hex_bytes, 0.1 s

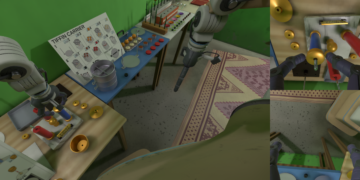R 205 394 356, 0 100 -1, -53 -1 -85, 126, tips 0 -74 146, 0 74 147. L -335 473 250, -17 98 11, -52 1 -85, 39, tips 0 29 145, 0 -26 146. Base. Camera 623, 0 81 59, 100 0 0

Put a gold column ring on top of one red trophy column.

800800800800800800000800800800800800800800800800800800800A40800800800800800800800800800
